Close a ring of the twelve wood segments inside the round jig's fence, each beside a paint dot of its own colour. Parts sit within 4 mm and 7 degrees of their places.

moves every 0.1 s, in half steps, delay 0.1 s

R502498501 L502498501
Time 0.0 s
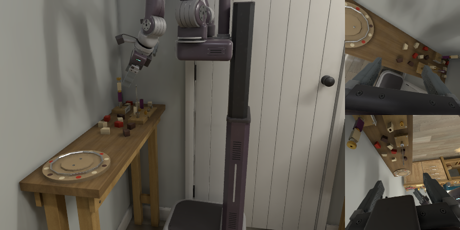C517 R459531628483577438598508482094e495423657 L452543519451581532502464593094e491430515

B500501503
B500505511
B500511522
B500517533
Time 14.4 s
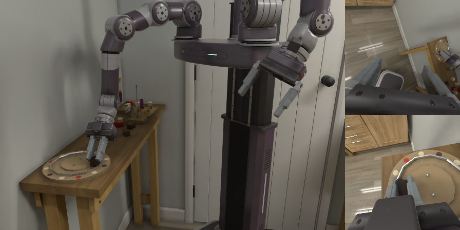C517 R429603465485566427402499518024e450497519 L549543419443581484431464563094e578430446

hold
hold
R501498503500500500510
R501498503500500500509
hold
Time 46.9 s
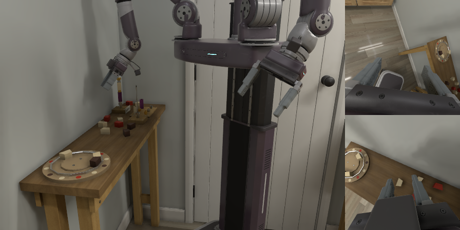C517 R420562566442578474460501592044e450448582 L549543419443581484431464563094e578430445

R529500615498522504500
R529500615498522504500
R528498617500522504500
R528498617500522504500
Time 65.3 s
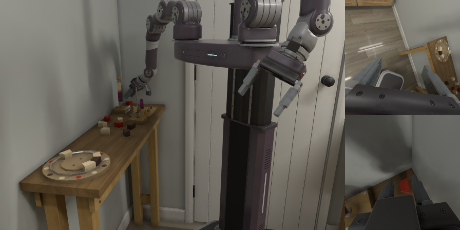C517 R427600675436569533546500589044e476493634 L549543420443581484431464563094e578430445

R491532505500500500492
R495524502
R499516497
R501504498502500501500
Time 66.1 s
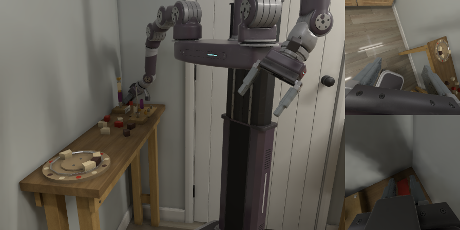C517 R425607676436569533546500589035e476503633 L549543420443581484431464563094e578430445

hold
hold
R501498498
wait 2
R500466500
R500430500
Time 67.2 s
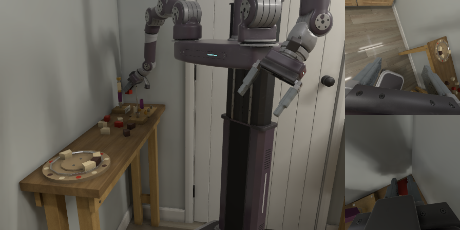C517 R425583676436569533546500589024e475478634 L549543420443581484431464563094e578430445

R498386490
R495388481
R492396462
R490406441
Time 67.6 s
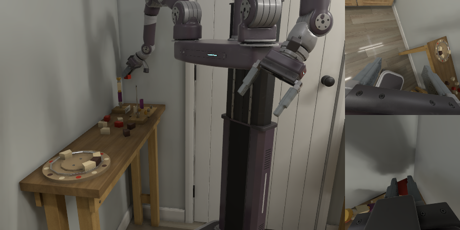C517 R425563673436569533546500589024e476462631 L549543420443581484431464563094e578430445

R487426418
R483446403
R480470394
R480486389
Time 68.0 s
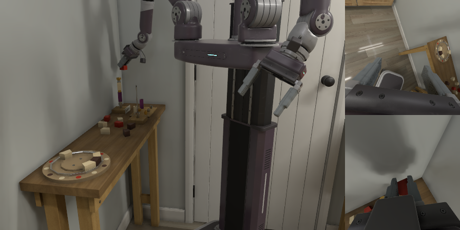C517 R422549656436569533546500589024e474445619 L549543420443581484431464563094e578430445

R479494387500496500500
R479498387500494500500
R481500387500490500500
R481498387497486501500
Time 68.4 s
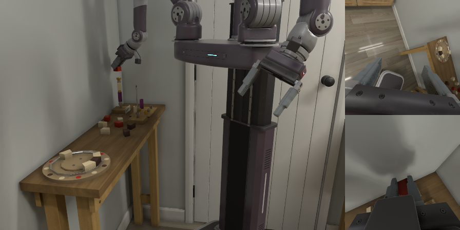C517 R418548632435569532544499590024e467440606 L549543420443581484431464563094e578430445

R482498385497482501500e467494445
R482498385500478500500e465496444 Le501500498
R482500385500476500500
R480500385497474501500
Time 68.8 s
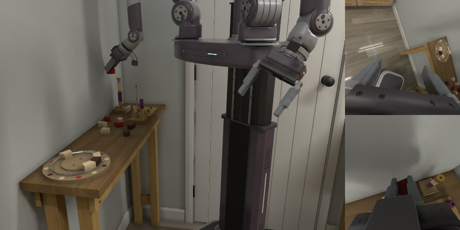C517 R414548608432569523532499595024e460439594 L549543419443581484431464563094e578430445

R481500383497472501500
R481498383498468499500
R481498383500466500500
R482498385499466502500
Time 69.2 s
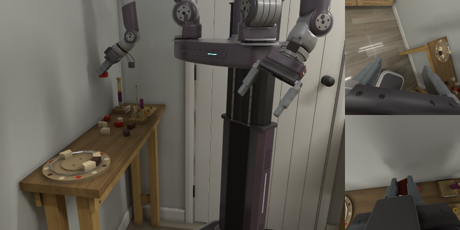C517 R409548580429570507508499600024e455439576 L549543419443581484431464563094e578430445

R482498384497464501500
R481498383498462499500
R481498383498462499500
R481498383498460499500
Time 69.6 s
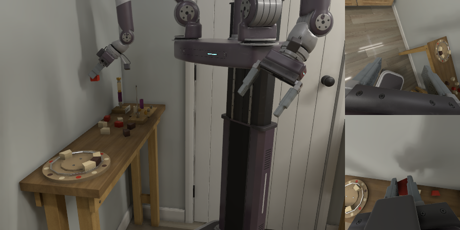C517 R405548559429570490486499599024e453439567 L549543419443581484431464563094e578430445

R483500382498460499500
R485498383499460502500
R482498384499460502500
R484498384498458499500
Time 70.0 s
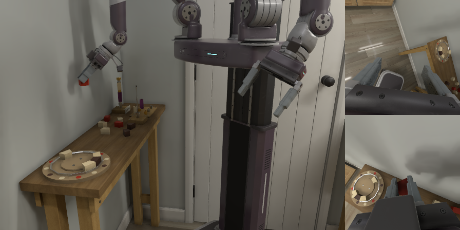C517 R401548534434570471459499591024e453440555 L549543419443581484431464563094e578430445

R484498384498458499500
R484498384500460500500
R483498386500462500500
R485500387498462499500
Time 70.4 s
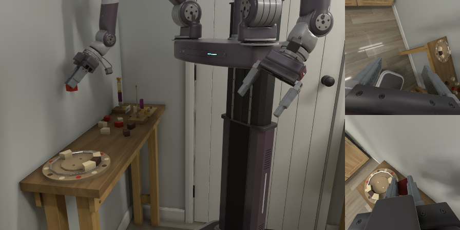C517 R398548508446570453435500576024e452442545 L549543419443581484431464563094e578430445

R485508389498462499500
R485520393500464500500
R487540403499466502500
R488560416499468502500
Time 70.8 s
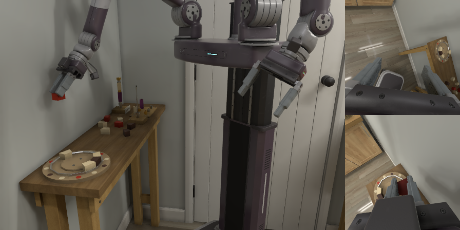C517 R395552484460570441417500556024e449449536 L549543419443581484431464563094e578430445

R492582438500468500500
R496598459500470500500
R500606480497474501500
R501606494497478501500
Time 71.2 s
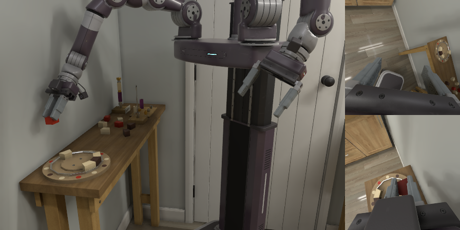C517 R394570471475570433406501535024e443469530 L549543419443581484431464563094e578430445

R502602501499480502500
R502592505500482500500
R501572507500486500500
R500552504499490502500
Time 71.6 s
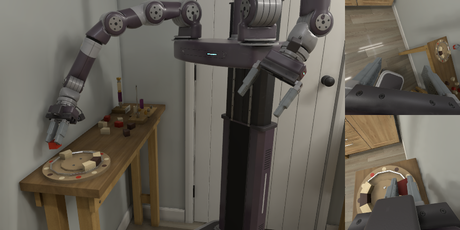C517 R395591471486570430402501521024e441493531 L549543419443581484431464563094e578430445

R498528504
hold
R500498504500500500500
hold
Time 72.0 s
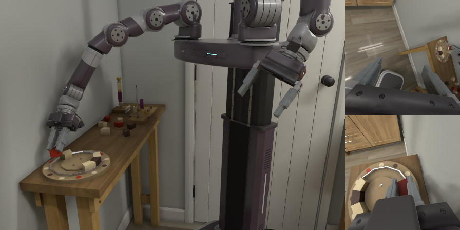C517 R395596471487570429402500518024e442503532 L549543419443581484431464563094e578430445

hold
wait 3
R502496505
hold
hold
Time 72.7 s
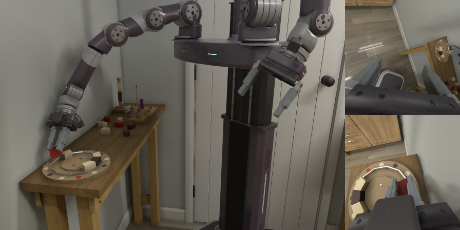C517 R395596471488570429402501518024e442503533 L549543419443581484431464563094e578430445

hold
R503510499
R505520498497500501500
R506524501
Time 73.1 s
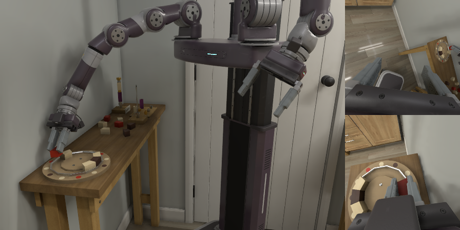C517 R395598471488569429402501518024e443506533 L549543419443581484431464563094e578430445

R507524503
R505522504
R501516503
R501508503
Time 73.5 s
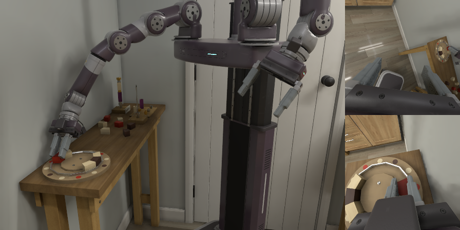C517 R396603471488569429402500518024e444510533 L549543419443581484431464563094e578430445

hold
hold
R501498503500500500510
R501498503500500500509
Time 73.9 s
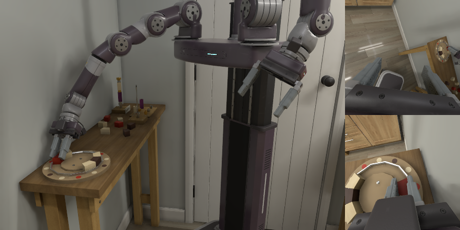C517 R396604471487569429402500518028e444512534 L549543419443581484431464563094e578430445

hold
hold
R502498501
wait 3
R500474504502498505511
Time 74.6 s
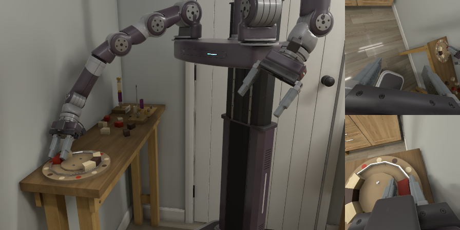C517 R396604471487569429402500518033e445512534 L549543419443581484431464563094e578430445

R501452507505494513500
R508444523509492519500
R513450540514492523500
R518460555515492526500
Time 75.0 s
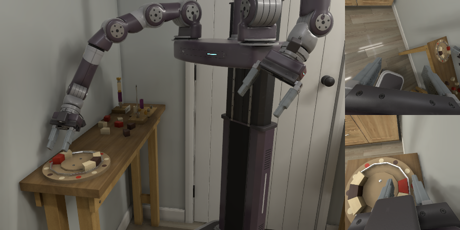C517 R396595474482571432402489514044e442499532 L549543419443581484431464563094e578430445

R521474563517494527500
R522484570517494527500
R521490572519494526500
R521496572522494525500e503466514 Le499500502
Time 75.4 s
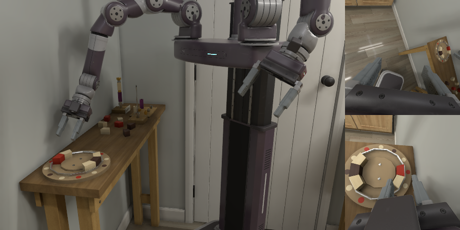C517 R400590488470574440405468507044e442485534 L549543419443581484431464563094e578430445

R522498570522494525500
R521500572522494525500
R521500572524494525500
R521500572525494524500
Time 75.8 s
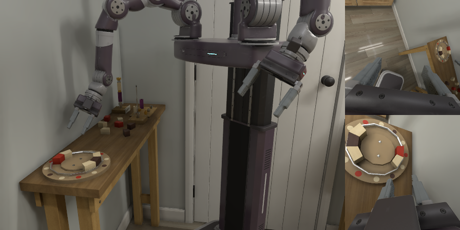C517 R404590502459576450413451497044e443479538 L549543419443581484431464563094e578430445

R520500574527496523500
R520500574527496523500
R520500574528496521500
R520500574530498515500
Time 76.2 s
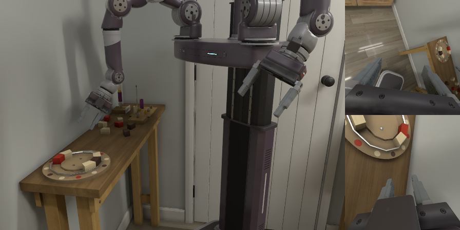C517 R408590518448577463422439483044e445477542 L549543419443581484431464563094e578430445

R522500575532498512500
R525500574533494503500
R527502575533490494500
R527502575531488489500
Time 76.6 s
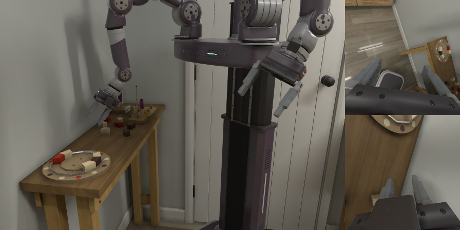C517 R413590533445581480426441466044e446475545 L549543419443581484431464563094e578430445

R527502575528486486500
R528502573525486482500
R529502574522486479500
R530502572520484478500
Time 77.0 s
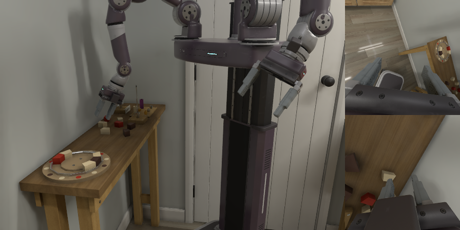C517 R418591548456589491425458449044e445470553 L549543419443581484431464563094e578430445

R528504571518484477500
R530508572516486478500
R529508569514486478500
R529512565512484477500
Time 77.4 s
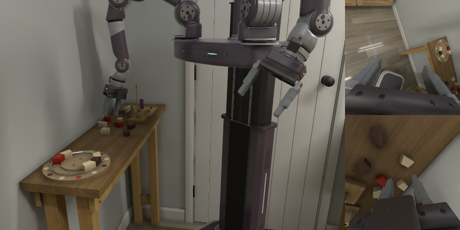C517 R424592563471596498426476436044e444467563 L549543419443581484431464563094e578430445

R525516559508482477500
R522520546506478476500
R518522534505476478500
R513522521503472477500
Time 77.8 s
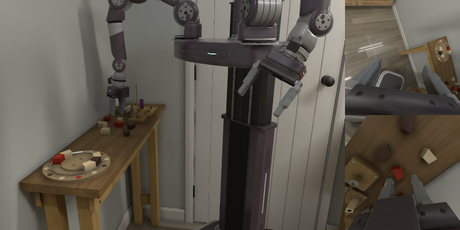C517 R429596574488599500434492425044e443469573 L549543419443581484431464563094e578430445

R510520513501472478500
R504510506501482487500
hold
R500498500500498500500
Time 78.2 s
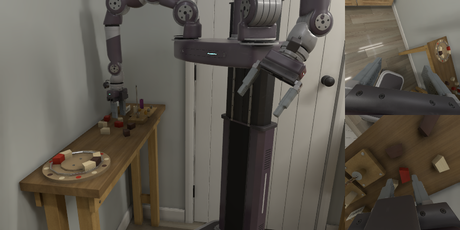C517 R431600576500600500446500416044e440473575 L549543419443581484431464563094e578430445

hold
hold
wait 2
R500500500
hold
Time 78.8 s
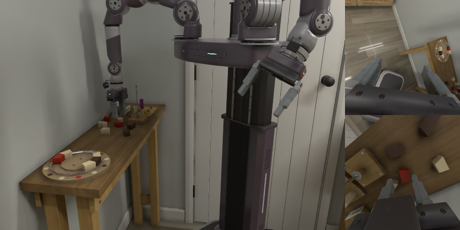C517 R431600576500600500447500415044e440473575 L549543419443581484431464563094e578430445

hold
hold
R500516496
R496532494500502500495
R498538495
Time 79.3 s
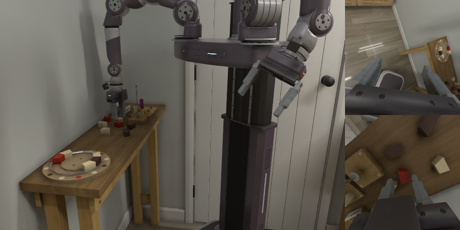C517 R430602575500600500447500415042e439474575 L549543419443581484431464563094e578430445

R497536497499502502496
R499526497
R500516500
hold
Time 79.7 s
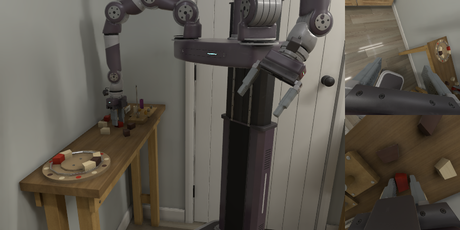C517 R430609574499600500446500416035e438482574 L549543419443581484431464563094e578430445

hold
hold
R502498501500500500465
hold
hold
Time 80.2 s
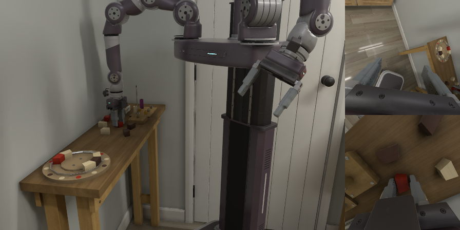C517 R430610574499600500446500416024e438483574 L549543419443581484431464563094e578430445

hold
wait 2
R502474501500506500500
R502446501500516500500
R502430501500526500500
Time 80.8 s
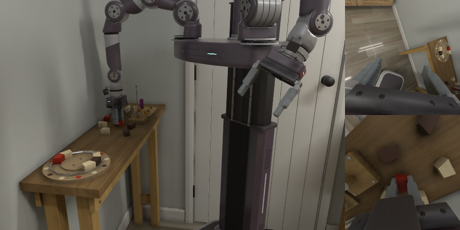C517 R430604574499600500441499419024e439477574 L549543419443581484431464563094e578430445

R503426499500534500500
R503426499499538497500
R504426502499540497500
R504426502501538498500
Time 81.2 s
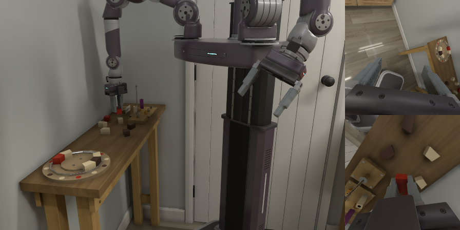C517 R430591574499600500425500434024e440466574 L549543419443581484431464563094e578430445

R502426501500538500500
R500426500498540499500
R501424498498540499500
R501426492501540498500
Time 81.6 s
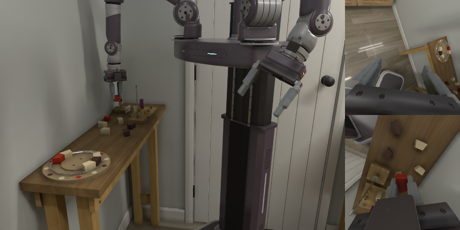C517 R430575574499600500409499458024e445451573 L549543419443581484431464563094e578430445

R501428487501540498500
R501430478501540498500
R498434469499540497500
R495442456498538499500
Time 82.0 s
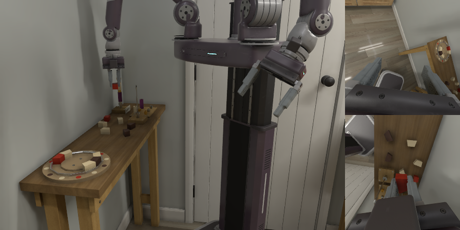C517 R429560570499600500401499486024e452438570 L549543419443581484431464563094e578430445

R494454447500538500500
R494468439500540500500
R492480431498540499500
R491492429498540499500
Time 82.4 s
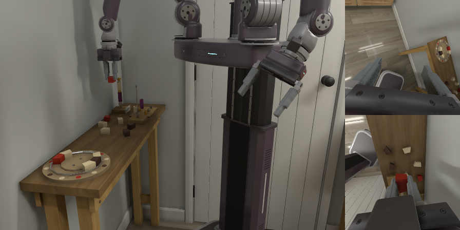C517 R428551558499600500401499515024e457431562 L549543419443581484431464563094e578430445

R491504429498540499500
R492518431498538499500
R494532437499538502500
R494546447499540502500
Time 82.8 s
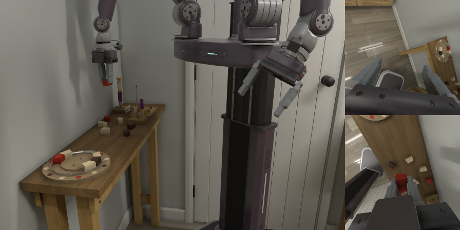C517 R426553543500600500409500542024e456432553 L549543419443581484431464563094e578430445

R495556456497540501500
R496564468497538501500
R497568477497538501500
R499566487500538500500
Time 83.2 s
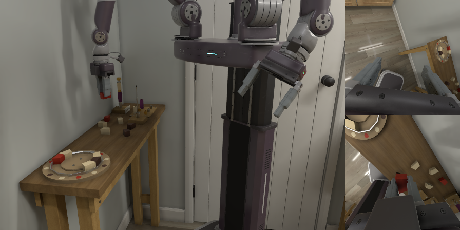C517 R425568534500600500428500569024e450445544 L549543419443581484431464563094e578430445

R501564494500540500500
R501556498499540502500
R500546500499538502500
R502534501499536502500
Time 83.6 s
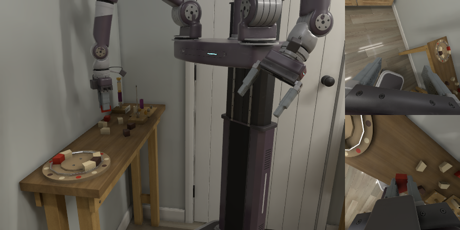C517 R425579533500600500448500585024e446454541 L549543419443581484431464563094e578430445

R502524501499534502500
R502512501499522502500
hold
hold
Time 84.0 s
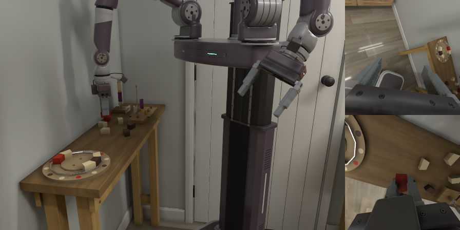C517 R425583533499600500465500594024e445459541 L549543419443581484431464563094e578430445

hold
hold
hold
R502498505
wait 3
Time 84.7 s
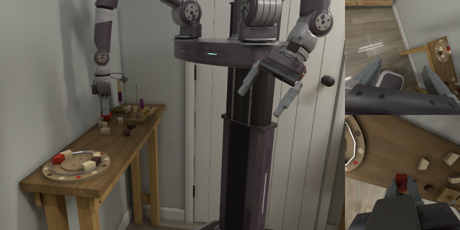C517 R425583533499600500465500594024e445459541 L549543419443581484431464563094e578430445

B502502500
B507508500
B514517500
B521526499
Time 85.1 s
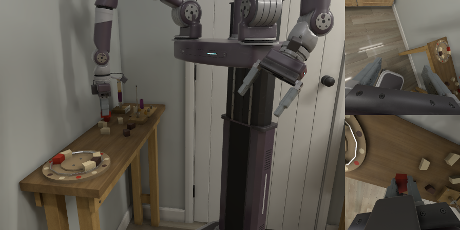C517 R425583531499600499465500594024e445459539 L549543418443581484431464563094e578430443

R500500489501500498500 B528534499
B534541499
B538546500
B541549499
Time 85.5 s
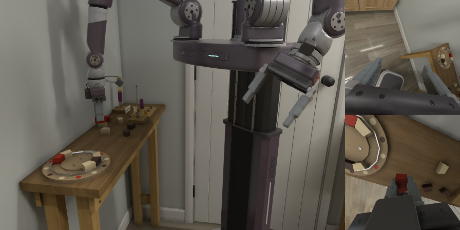C517 R424583511500600499465501594024e443459522 L547543397443581484431464563094e577430426

R501498503 B543551499
B543552499
B542551499
B539547499
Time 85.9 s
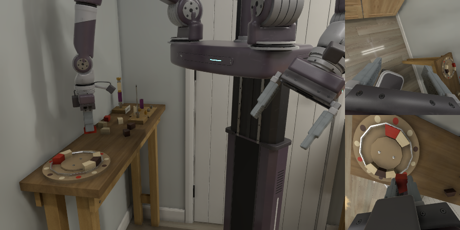C517 R421583483500600499466500594024e441459494 L544543368443581485431464563094e574430398

B535543499
B530537500
B525530500
B518521500
